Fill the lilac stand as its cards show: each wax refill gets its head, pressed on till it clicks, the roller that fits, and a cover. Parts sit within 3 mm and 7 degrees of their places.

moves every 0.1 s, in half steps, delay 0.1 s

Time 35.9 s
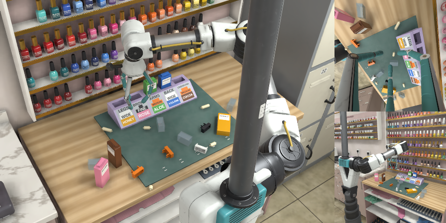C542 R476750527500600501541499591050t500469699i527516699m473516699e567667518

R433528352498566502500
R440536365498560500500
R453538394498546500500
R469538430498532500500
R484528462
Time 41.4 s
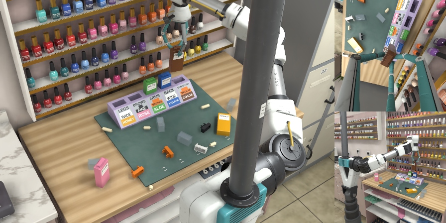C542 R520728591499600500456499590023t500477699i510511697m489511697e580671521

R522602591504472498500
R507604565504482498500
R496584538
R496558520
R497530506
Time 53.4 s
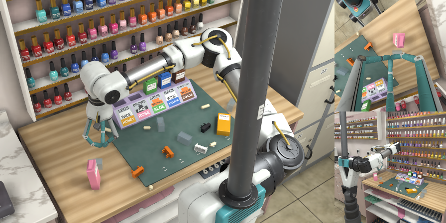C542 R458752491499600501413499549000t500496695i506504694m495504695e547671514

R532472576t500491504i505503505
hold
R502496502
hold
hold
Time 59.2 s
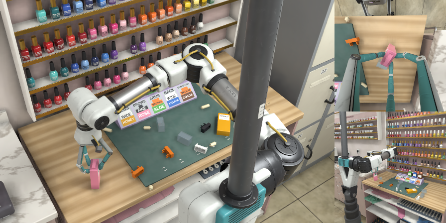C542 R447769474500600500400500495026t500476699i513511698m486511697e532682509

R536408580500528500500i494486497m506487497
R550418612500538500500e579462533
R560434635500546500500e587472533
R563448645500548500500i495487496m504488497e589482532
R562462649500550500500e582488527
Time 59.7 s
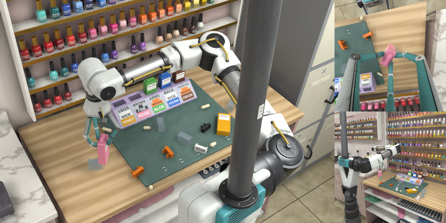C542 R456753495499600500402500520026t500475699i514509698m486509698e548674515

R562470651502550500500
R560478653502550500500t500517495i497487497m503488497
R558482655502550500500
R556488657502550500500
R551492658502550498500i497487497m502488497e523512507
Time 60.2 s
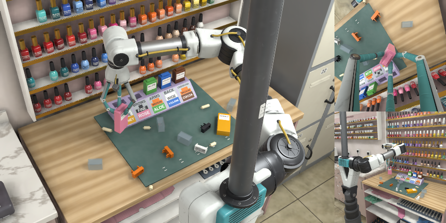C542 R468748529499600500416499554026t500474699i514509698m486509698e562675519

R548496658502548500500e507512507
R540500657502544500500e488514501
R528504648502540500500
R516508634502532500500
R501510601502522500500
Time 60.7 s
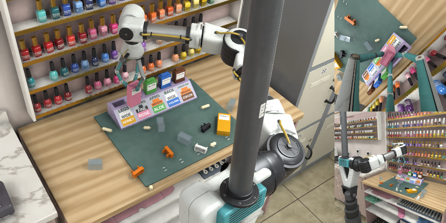C542 R477748563499600500438499579027t500474699i514508698m486508698e559678519

R493508566
R493504529
R495498510504502498500
hold
hold
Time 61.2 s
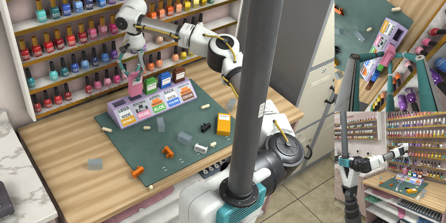C542 R476750575499600501444499583027t500474699i514508698m486508698e551681518

hold
hold
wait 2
R501496494
hold
hold
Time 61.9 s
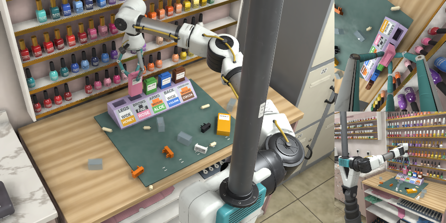C542 R476750575500600502445498583027t500474699i514508698m486508698e551681518

hold
R500506498500502502500
R500516502500504504500t500519494i498488497
R500524502
R500526502502504502500
R500520498
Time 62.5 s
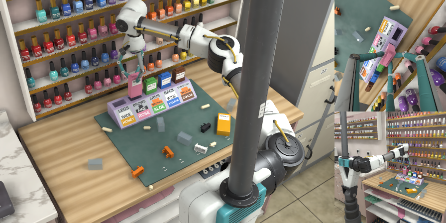C542 R476753575498600501446498584027t500474699i514509698m486508698e552683519

R500516496
R500514498
R500518498
R500524496
R500530496e492514501
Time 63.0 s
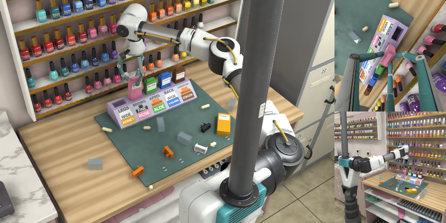C542 R476758576498600502447497585027t500474699i514509698m486508698e553686519

R500534496
R498534496t500517496i487492495m512493495
R499530494
R500526496
R500520496i491489496m508489496
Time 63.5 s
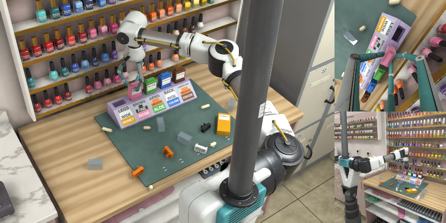C542 R476765575498600502447497585024t500476699i511510697m489511697e553688520

R500512498
R500504496i492488496m506488497
hold
hold
R500498496i493488496m506487496
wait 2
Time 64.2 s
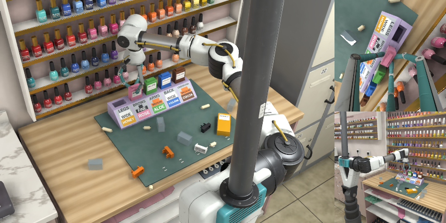C542 R476767576498600502447497585024t500475699i511510697m489511697e553689520

R500498496i494488496m505487497
Rt500514497i494491497m505491498
Rt500506499i498496499m502495499
Rt500499500i501500500m499500500
Ri501500500m499500500
Rt500498500i501500500m498500500
Rt500498500i502501500m498500500
Rt500496500i505502500m495502500
Rt500495500i514505501m487504501
Rt500497500i512503502m486504502
Rt500500501m491502501
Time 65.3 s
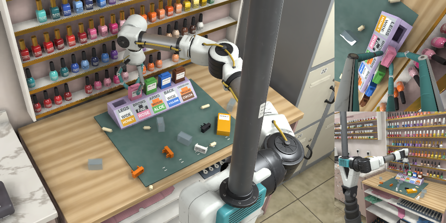C542 R476767576498600502447497585046t500468699i524515699m476516698e553689520

Rt500501500m497500501
R500488496i501500500
R500474496
R500446496
R500418496
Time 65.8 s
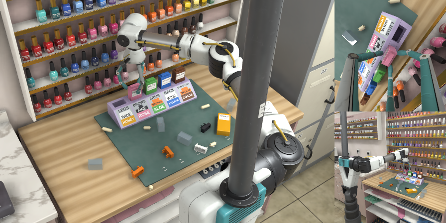C542 R476764576498600502447497585049t500469699i526515699m473516699e553688520

R499408490
R500414482t500501500i499499500m501499500
R503438454500496500500t500502500i497498500m503498500e520462500
R504460422498494500500t500507499i491495498m509495498
R506486384498492498500t500500501i499500500m500499500
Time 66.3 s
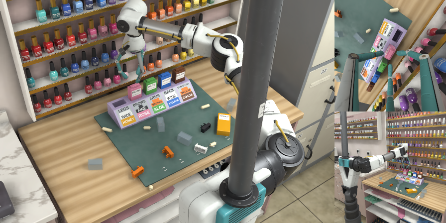C542 R476749570497600502446497584041t500473699i522513699m477513699e557679519

R509506358498490498500t500499501m498501501
R509522344498488498500i504502501
R507532340498488500500e551498509
R507540340498488500500e538500506
R507544342498488500500e526500503
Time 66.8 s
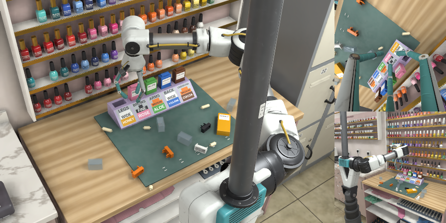C542 R478753539498600502439497579044t500472700i524514699m475514700e570677521

R507550342498488498500
R506554346496488498500
R506560348496488498500
R508564352496488500500e482520502
R506568364498490500500
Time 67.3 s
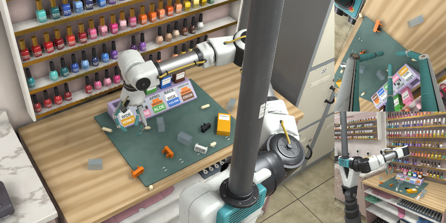C542 R480766506499600501432499573044t500472700i524514699m475514700e569679522

R507568382498492500500
R503560416498494500500
R502548448
R501530476
R501514488
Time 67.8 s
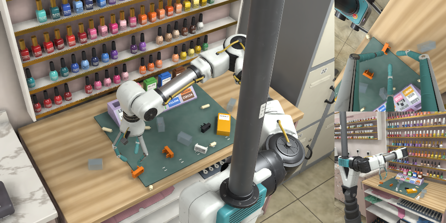C542 R480778489499600500429499571044t500472700i524514699m475514700e564684522

hold
hold
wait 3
R498498500
hold
hold
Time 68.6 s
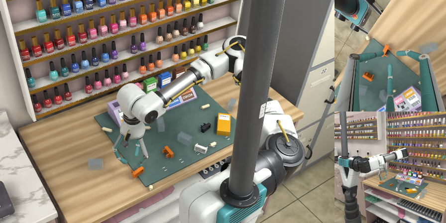C542 R480778489499600500429500571044t500472700i524514699m475514700e564685522

hold
R500510498
R500522500502498498500
R500532500
R498534498
R500528496500500500500
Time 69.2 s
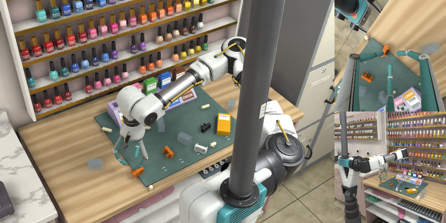C542 R480782490500600500429500570044t500472700i524514699m475514700e563687522

R500518498
R500510498e500500500
Re500500500
R503504494
R507504491
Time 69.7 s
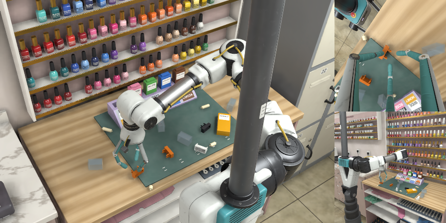C542 R480785489500600500429500570044t500472700i524514699m475514700e562688522

R509504487
R512506485t500499500
R511506487
R509506487
R509506487
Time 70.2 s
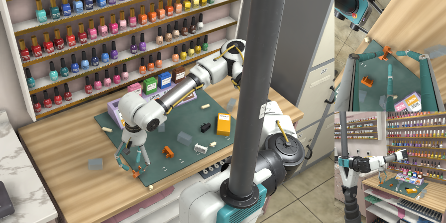C542 R482786487500600500429500570044t500471699i524514699m475514700e563688522

R509506487
R509508489
R509508489
R514510485
R514510483
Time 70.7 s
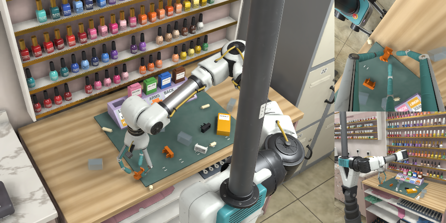C542 R485788485500600500429500570044t500471699i524514699m475514700e564690523

R512512485504500504500
R507510489507500507500
R505506492507500507500
R502502496
hold
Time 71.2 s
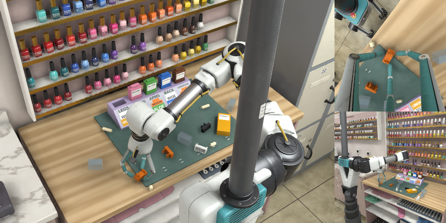C542 R486790483497600503429495570044t500472699i524514699m475514700e566691523

hold
hold
R498500498500494500500t500502500i497498500m504498499
R498500498502488500500t500510498i487492497m514492496e502496500
Rt500523493i472484489m529483489
Rt500536486i458476478m542476479
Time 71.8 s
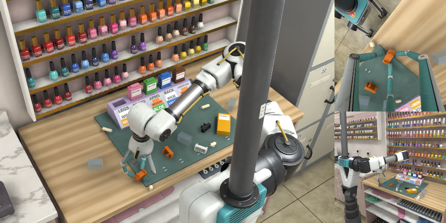C542 R486790484496600504426495567026t500478698i515509697m485509697e566691523

R498498496t500539483i462475478m538475478
R500496496500498500500t500540483i466475479m534475478
R500484496
R500468502
R503446525500502500500
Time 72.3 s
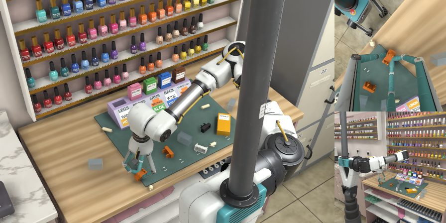C542 R486789483496600504425494566012t500481697i503509694m497509694e566689523

R508430553500506500500
R515422590500508500500
R520420619498510500500e578464500
R521424639498512498500e575466498
R520430649498514498500
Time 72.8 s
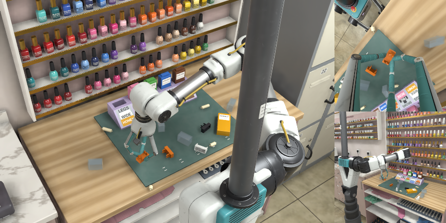C542 R489775500496600503428495569012t500481697i503509694m497509694e579682523

R518436653500514498500
R520442655500512498500
R517448657500512500500
R515450657500512500500e506494497
R513454658502512498500e488494499
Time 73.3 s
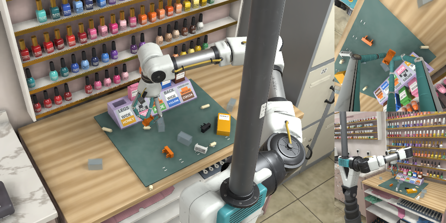C542 R493762533497600502435497576012t500481697i503509694m497509694e586680523

R511456660502512498500e472496497
R507460660502512498500e456500501
R501466659502512498500
R494474650502510498500
R488482633502508500500
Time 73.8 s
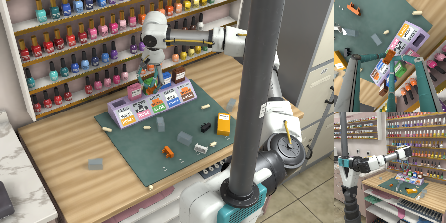C542 R494754568498600502442498581012t500481697i503509694m497509694e575680523

R484492597502506500500
R485498563
R489500531
hold
hold
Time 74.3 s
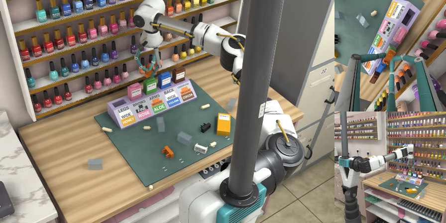C542 R491754586498600501445498583012t500481697i503509694m497509694e561683521

hold
R500498496502500500500
hold
hold
hold
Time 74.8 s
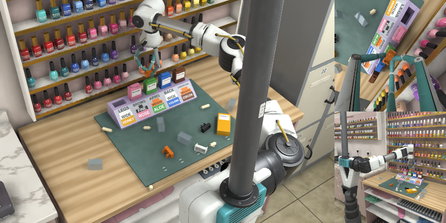C542 R491754586498600502444497583012t500481697i503509694m497509694e561683521

hold
hold
R500496496
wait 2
R502506496500502500500
R502516496500504500500
R502524496
R500526498e494512499
R500522498
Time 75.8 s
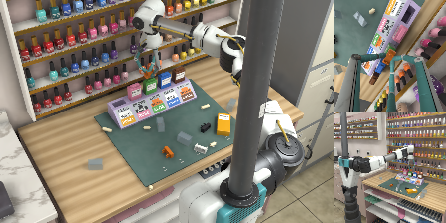C542 R492757586498600502446497584012t500481697i503509694m497509694e562685522

R500516496
R500512496
R500512496
R500516496
R500524496
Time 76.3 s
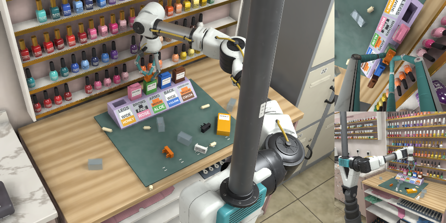C542 R492760586498600502446497584012t500481697i503509694m497509694e562686522

R500530496
R500538496
R500542496t500537484
R500544496
R498546498
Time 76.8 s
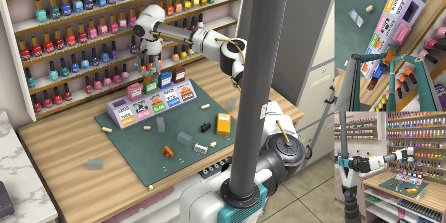C542 R492763586498600503446496584013t500483695i503511694m497511694e562688522

Rt500535486i467472478
hold
hold
R500530498
R500518498
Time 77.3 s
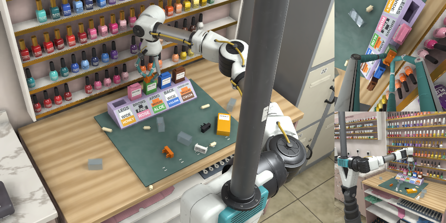C542 R492763586498600503446496584013t500484695i503511694m497511694e561688522

R500508498
R500498498
R500494496
R500492496i466474478m534474478
Rt500526491i477481487m523481487
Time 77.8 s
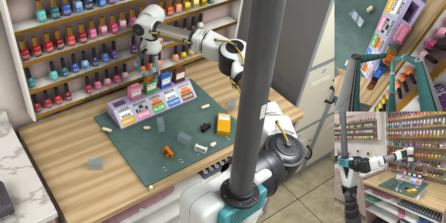C542 R492762586498600502446497584013t500483696i503510694m497510694e561687522

Rt500507499i499494499m501494499
Rt500494503i515503504m485503504
Rt500493503i519504505m482504505
Rt500493503i520504505m480504505
Rt500497501i509501502m489502502
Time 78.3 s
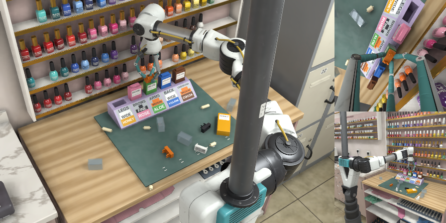C542 R492762586498600502446497584034t500476699i520513699m482513699e562687522

Ri501499500m497500500
R500494496t500498499i500500499m500500499
R500484496t500492499i505504499m496503499
R501470494t500487500i510507500m491506500e488484497
R505450494500502500500t500486500i512507500m488507500
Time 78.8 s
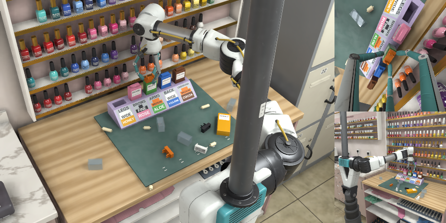C542 R492761586498600502446497584051t500468699i527516700m472515699e562686522

R513438491498504500500i508505500
R544440481490512501500
R580454470482520500500m499501500
R615472460474528501500
R636488454470534501500e618500509
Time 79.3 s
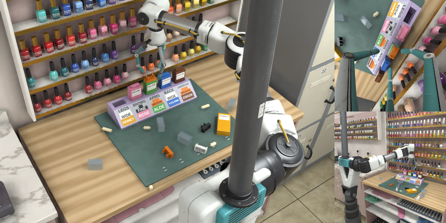C542 R500750583498600496453502588074t500457699i537522700m463521699e573681522

R646504449466538498500e622506503
R648512447466538496500e617514498
R649522445464536494500e611522494
R646532447465536492500e606528489
R644540449465534492500e596532486
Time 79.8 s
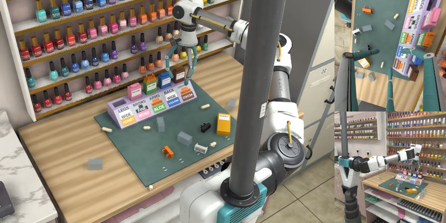C542 R531752572495596474478525594074t500457699i537522700m463521699e600683522

R642548449465534490500
R638560450467532488500
R630572452469530487500
R609582459473524489500
R584584467479518492500
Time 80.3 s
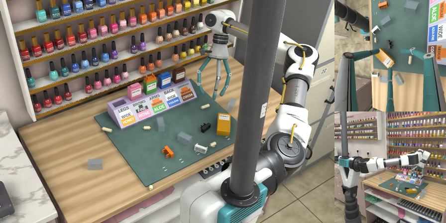C542 R561764560493588453503548588074t500457699i537522700m463521699e619691518

R552572479487512495500e508530501
R526552487e498520504
R509528493498502498500e489510507
hold
hold
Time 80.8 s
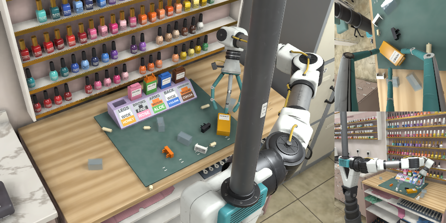C542 R570777557492584446511555583074t500457699i537522700m463522699e621695517

hold
hold
R500514498
R500532498
R500546498
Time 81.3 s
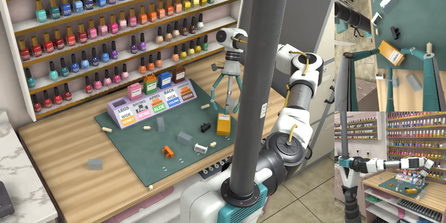C542 R570779557492584446511554583074t500457699i537522700m463522699e620696517

R500550496
R500540496
R500528496t500503500i498498500m502499500
R498514498t500505500i496497500m504498500
Rt500505500i496497500m504498500
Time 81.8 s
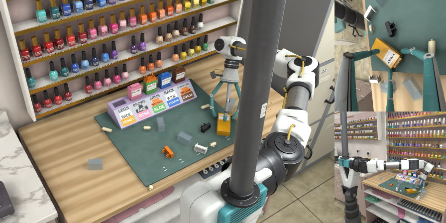C542 R570788557493584446511555583069t500459699i535520700m464521699e619699518

Rt500505500i495498500m504498500
Rt500505500i495498500m504498500
Rm504498500
R500496496t500508499i489493498m512494498
Rt500518495i476486492m525486493
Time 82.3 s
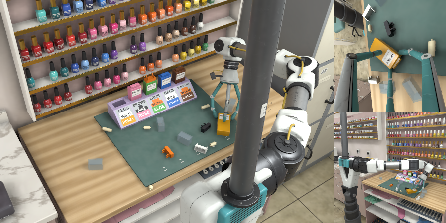C542 R570788557493584446511554583055t500468699i530517700m469517699e619699518

R500494496t500498501i499500500m502500500
R499484494t500491502i499504500
R499472492t500489503i499504501m501504501
R499456488t500497500i498502500m503502500
R498448482t500501500e511480495
